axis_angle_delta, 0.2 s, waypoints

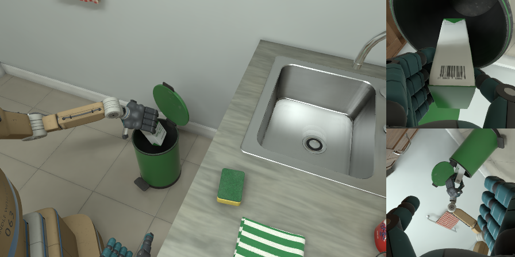R 416 -128 513, 51 82 -24, -72 26 -64, 118, tips 0 -74 181, 43 70 184, 14 70 184, -14 70 184, -43 70 184. L 640 479 425, 57 19 -80, -68 66 -32, 55, tips 0 46 180, 43 -35 183, 14 -35 184, -14 -35 184, -43 -35 183. Camera 477 -531 1550, 24 60 -76, 93 -38 0

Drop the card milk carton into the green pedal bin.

right position: 0.0 0.0 -0.1; rotation: 1.00 0.00 0.03 0.2; gripper: 11.9; thumb: 0.0 0.0 0.0; index: 0.0 0.0 0.0; middle: 0.0 0.0 0.0; ring: 0.0 0.0 0.0; little: 0.0 0.0 0.0
left position: 0.0 -0.3 -1.4; rotation: 0.96 0.27 0.07 0.4; gripper: 4.0; thumb: 0.0 -1.1 -0.2; index: 0.0 0.5 -0.1; middle: 0.0 0.4 -0.1; ring: 0.0 0.4 -0.1; little: 0.0 0.5 -0.1
